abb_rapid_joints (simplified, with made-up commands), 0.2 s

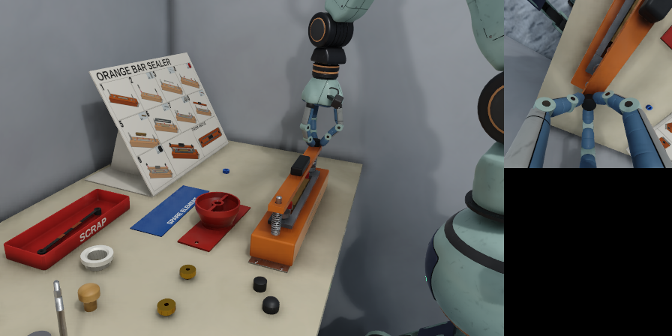R joints 24 16 120 7 36 -39, 347 -167 127, -1 0 -100, 99 16 -1, 15, tips 0 -14 145, 14 9 146, -13 8 145. Torso joints 212. Base. Camera 51 748 437, 42 -82 -38, -88 -48 7
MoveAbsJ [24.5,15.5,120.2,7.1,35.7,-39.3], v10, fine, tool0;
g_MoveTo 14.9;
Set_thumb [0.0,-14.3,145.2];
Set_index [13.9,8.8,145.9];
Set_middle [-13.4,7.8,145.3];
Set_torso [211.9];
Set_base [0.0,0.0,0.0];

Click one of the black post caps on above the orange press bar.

MoveAbsJ [24.4,15.9,120.3,7.2,35.2,-39.4], v10, fine, tool0;
g_MoveTo 0.0;
Set_thumb [0.0,-3.4,139.7];
Set_index [-2.0,-0.8,136.5];
Set_middle [1.6,0.0,136.7];
Set_base [0.1,0.0,0.0];
